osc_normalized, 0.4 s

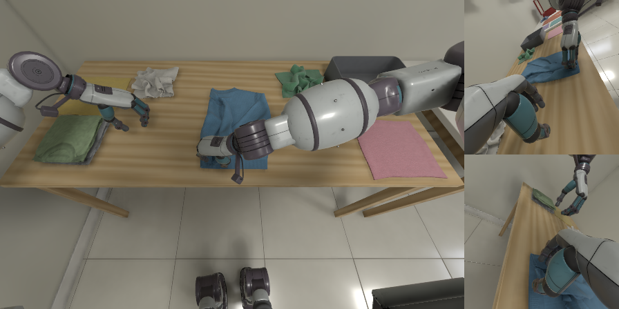R 509 24 818, 14 0 -99, 50 86 7, 44, tips 21 26 154, 30 90 155, 6 91 154. L 636 294 905, 0 0 -100, -35 94 0, 40, tips 21 -27 153, 30 -88 155, 6 -88 154. Base. Head -6 60. Camera 200 -7 1382, 50 -5 -86, -11 -99 0

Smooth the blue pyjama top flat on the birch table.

[-0.008, -0.005, 0.014, 0.000, 0.000, 0.000, 0.25, 0.000, 0.000, 0.000, 0.000, 0.000, 0.000, 0.000, 0.000, 0.000, 0.000, 0.000, 0.000, 0.000, 0.000, 0.000, 0.32, 0.000, 0.000, 0.000, 0.000, 0.000, 0.000, 0.000, 0.000, 0.000, 0.000, 0.000, 0.000, 0.000, 0.000]
